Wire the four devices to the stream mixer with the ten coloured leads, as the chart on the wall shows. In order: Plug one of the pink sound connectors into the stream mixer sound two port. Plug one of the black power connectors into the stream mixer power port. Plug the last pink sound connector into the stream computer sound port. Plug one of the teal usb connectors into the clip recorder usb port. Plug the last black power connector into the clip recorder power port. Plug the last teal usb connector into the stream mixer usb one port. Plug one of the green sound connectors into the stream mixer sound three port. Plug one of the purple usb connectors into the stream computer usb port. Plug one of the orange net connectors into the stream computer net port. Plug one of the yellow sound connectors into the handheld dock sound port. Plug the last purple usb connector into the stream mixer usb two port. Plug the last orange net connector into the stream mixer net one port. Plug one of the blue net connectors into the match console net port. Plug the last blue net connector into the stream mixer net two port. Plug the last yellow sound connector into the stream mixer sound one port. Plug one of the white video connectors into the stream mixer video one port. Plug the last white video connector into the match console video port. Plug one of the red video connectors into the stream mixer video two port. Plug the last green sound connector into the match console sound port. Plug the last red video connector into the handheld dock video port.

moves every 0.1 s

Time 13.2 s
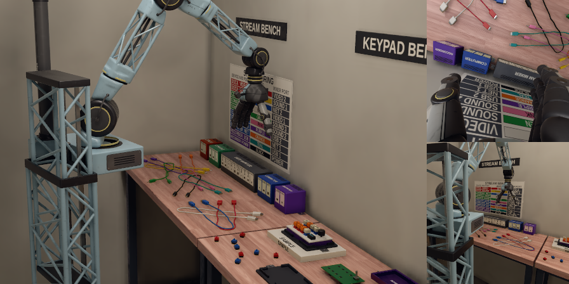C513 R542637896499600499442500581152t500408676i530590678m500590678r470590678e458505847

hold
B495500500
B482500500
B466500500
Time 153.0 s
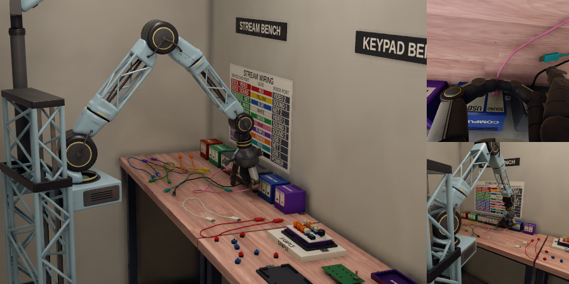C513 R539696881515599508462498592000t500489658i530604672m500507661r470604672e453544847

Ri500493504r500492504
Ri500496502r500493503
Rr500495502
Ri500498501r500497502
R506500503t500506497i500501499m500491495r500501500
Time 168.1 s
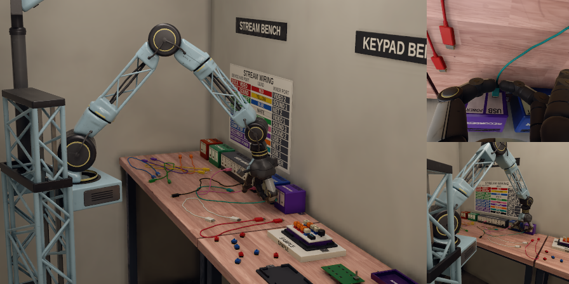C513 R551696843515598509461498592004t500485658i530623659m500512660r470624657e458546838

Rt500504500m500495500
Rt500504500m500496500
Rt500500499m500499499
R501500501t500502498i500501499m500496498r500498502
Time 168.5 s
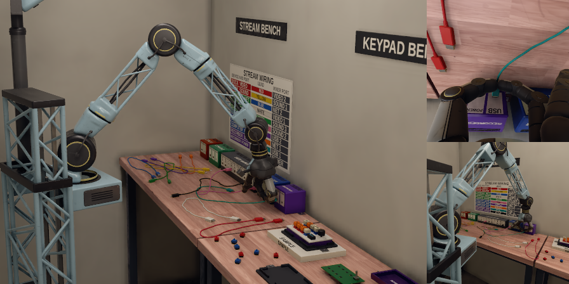C513 R551696843515598509461498592000t500488659i530623659m500509660r470624657e458546838

R502500502t500504497i500497503m500493496r500494505
R503499502t500505497i500493506m500492496r500493506
R504499502i500490508r500492506
R506499503i500491507r500492506
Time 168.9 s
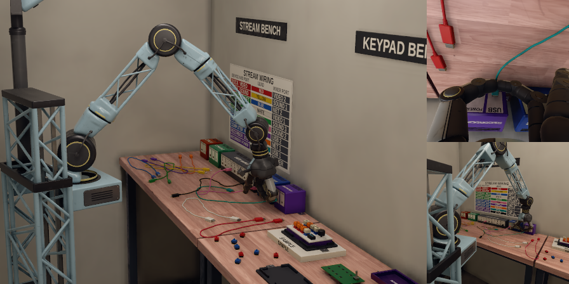C513 R552696843515599509461498592000t500488657i530617664m500507659r470617663e458547838

R507500504t500502499i500491507m500496498r500492506
R507500504t500500499i500497502m500499499r500492505
R506500504t500501499i500502499m500497498r500493504
R507500504t500503499m500494497r500495503
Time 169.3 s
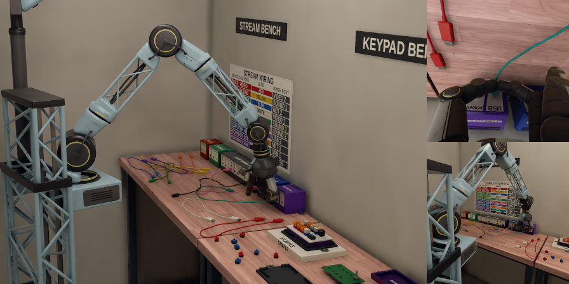C513 R553696844515599509461498592000t500488657i530609670m500507659r470607670e459547838

R507500504t500505499i500502498m500493497r500493504
Ri500498501m500493497r500492504
Rt500504499i500495503r500492504
Ri500492505r500494503
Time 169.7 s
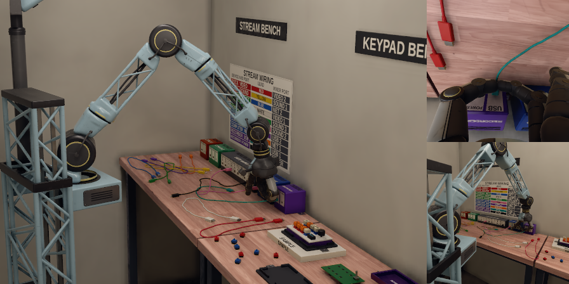C513 R553696844515599509462498592000t500489657i530609669m500507659r470599674e459547838

Rr500496502
Ri500494503
Ri500496502r500498501
Ri500497502
R506500504t500503499i500501500m500494497r500502499
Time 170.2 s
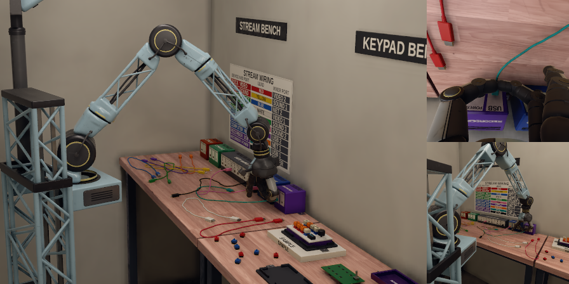C513 R553696844515599509462498592000t500489657i530601674m500507659r470596676e459547839

R504500503t500499500i500511493m500500499r500510495
R502500502t500495501i500518487m500506500r500518490
R500500500t500493501i500516489m500508501r500521486
R498499499t500493501i500515489m500507501r500516489
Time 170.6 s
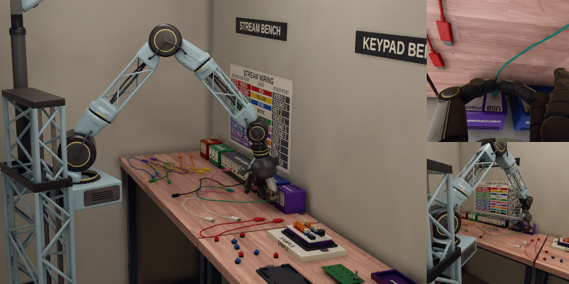C513 R552696844515598509461498592005t500485657i530618662m500513660r470614665e458547838

R497499497t500493502r500513490
R496494498t500497501
R497485499499500501500t500500501i500502498
R495482502498500503500t500498500m500503500
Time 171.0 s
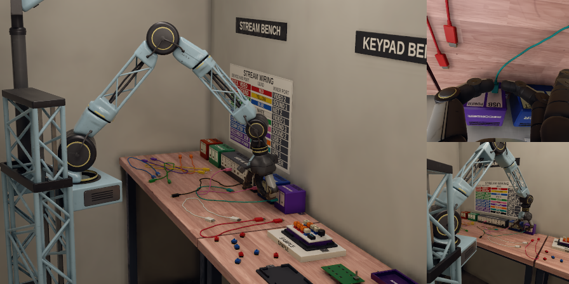C513 R551692843514599508461498592012t500481658i530623659m500516660r470624657e456545838

R491487506496500507500t500496500i500503497m500505500e496499517
R482494511495503510500e495500523
R469495517495507510500e489497526
R457496521496512508500
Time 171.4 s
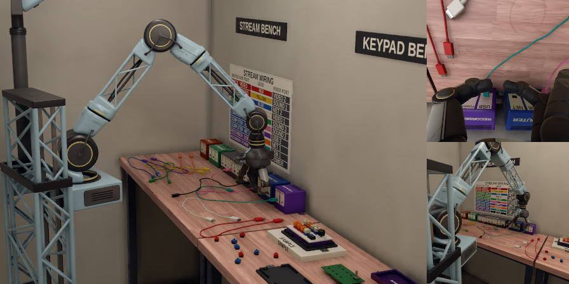C513 R541689848503600502467499594020t500477658i530622659m500520660r470624657e453544846

R450497524498516505500
R448500526499520502500
R447500526500525501500
R449500525501530501500
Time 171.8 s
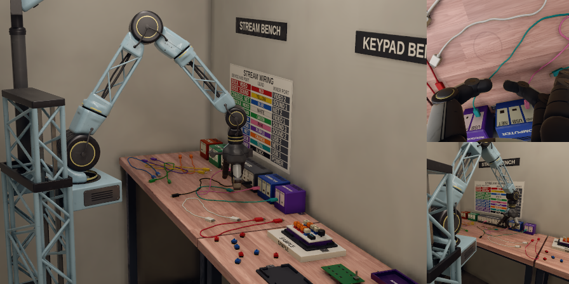C513 R520688859501600500499500600020t500477658i530622659m500521660r470624657e440537853

R455500522501536501500
R460500519500540501500
R464500518500542501500e473493519
R467501516501543501500e475495518
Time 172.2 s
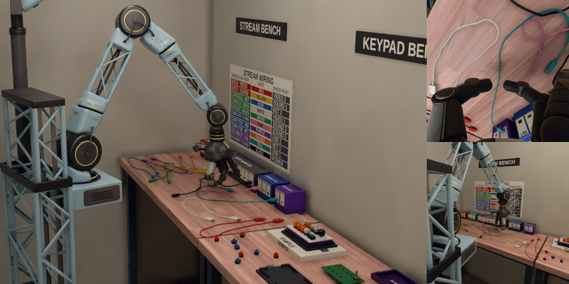C513 R504688867501600500553499585020t500477658i530622659m500521660r470624657e427533859

R471500514501543501500
R473500512500543501500
R475500512500543501500
R476501512501543501500
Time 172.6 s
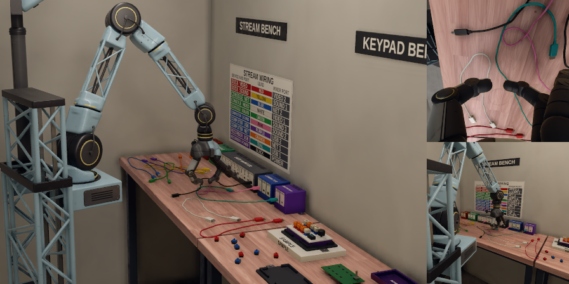C513 R493688872501600500593499537020t500477658i530622659m500521660r470624657e418531865

R478500511501544501500
R478500511500545501500e478500517
R477500511500545501500e477501518
R476500512500545501500e476501517
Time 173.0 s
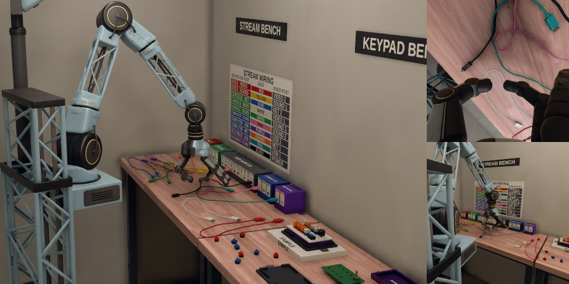C513 R483688877501600500597499474020t500477658i530622659m500521660r470624657e409531871

R477501511500545501500e477501516
R476502512500545501500e476502517
R475506512500541500500e477504519
R473515512500533500500
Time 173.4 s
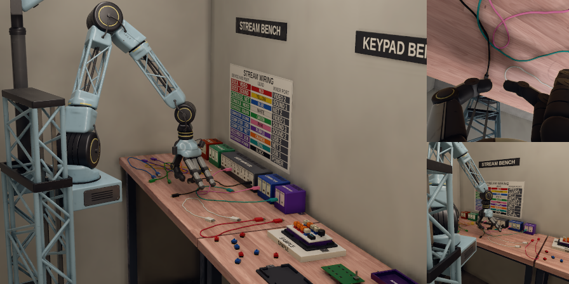C513 R473690882501600500564499423020t500477658i530622659m500521660r470624657e399532879

R476521512500522500500
R483520509500511500500
R490514505
R495507501
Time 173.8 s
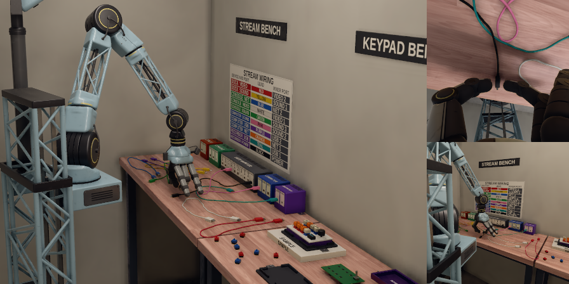C513 R467697885501600499552499414020t500477658i530622659m500521660r470624657e397535885

hold
hold
hold
hold
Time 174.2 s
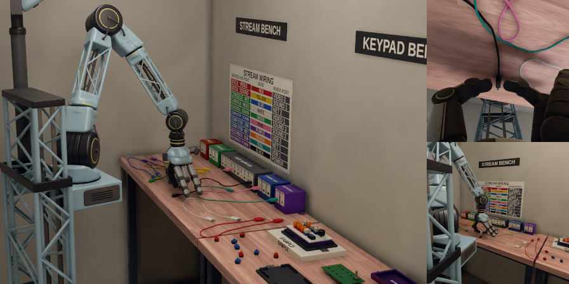C513 R467697885501600500552499415020t500477658i530622659m500521660r470624657e398535885

R501501500499500502500
R501502500497500504500
R501504500494499505500
R501505499493499507500
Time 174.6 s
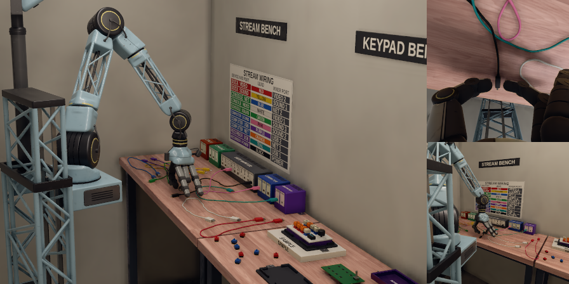C513 R467698885495600494553497415020t500477658i530622659m500521660r470624657e398537890

R501506499492499508500
R502506499491499509500
R501506500491499508500
R501506500493499506500
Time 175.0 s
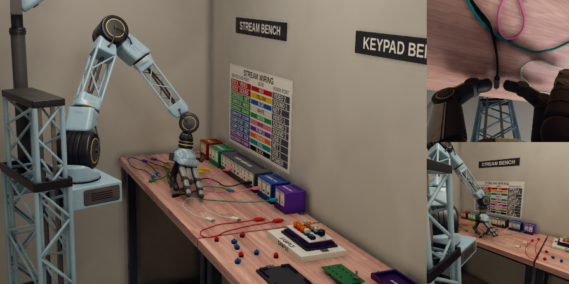C513 R467701885484597482554493416020t500477658i530622659m500521660r470624657e401546901

R500509499496500504500
R500511500t500504500i500502498m500498500
R500508500t500507500m500495500
R500503500m500495500
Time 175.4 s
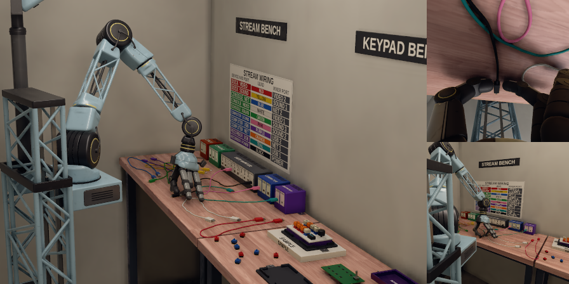C513 R467704884481596480554493416014t500481658i530621660m500518660r470624657e404550906

Ri500503497m500495500
Rt500503500m500494500
Rt500498499m500499499
Rt500506496i500502499m500489494r500497503
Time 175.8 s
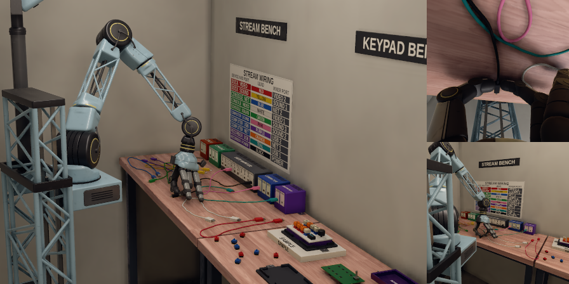C513 R467704884482596480554493416009t500482658i530621660m500515661r470624657e404550906

Rt500513492i500498501m500479487r500493506
R500499500t500518489i500494505m500473482
R500492500i500492506r500492506
R500483500i500492506r500492506
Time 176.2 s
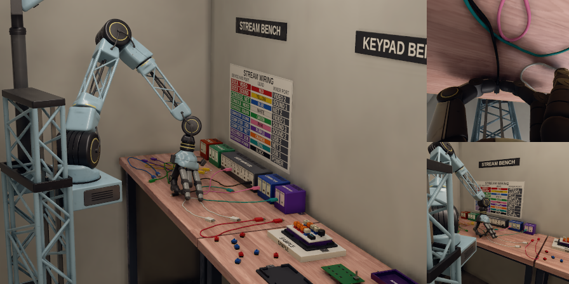C513 R467702884482596480554493416005t500484658i530615665m500513659r470616664e403549905

R500474500i500492506r500492506e485488488
R501468500500499500500i500492505r500492505e483485485
R505461501500495500500i500492505r500492505e483482480
R512457502500489500500i500494504r500493504e486481478
